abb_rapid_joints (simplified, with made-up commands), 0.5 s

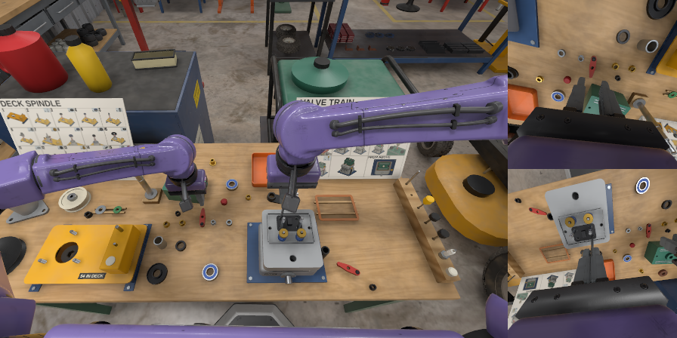R joints 132 30 61 122 -38 -81 98, 377 -68 272, 0 0 -100, -2 100 0, 5. L joints 93 52 72 115 -68 -90 95, 440 179 132, 0 0 -100, -7 100 0, 28. Torso joints 809. Base. Camera 124 1 716, 60 1 -80, 1 -100 0
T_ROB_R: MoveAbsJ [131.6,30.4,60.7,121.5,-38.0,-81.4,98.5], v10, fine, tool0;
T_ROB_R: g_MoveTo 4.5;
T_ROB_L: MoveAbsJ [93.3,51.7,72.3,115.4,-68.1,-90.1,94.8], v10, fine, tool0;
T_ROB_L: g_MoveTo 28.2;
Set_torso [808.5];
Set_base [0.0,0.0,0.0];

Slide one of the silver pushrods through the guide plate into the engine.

T_ROB_R: MoveAbsJ [130.6,30.0,59.9,122.0,-40.0,-79.6,98.6], v30, fine, tool0;
T_ROB_R: g_MoveTo 0.1;
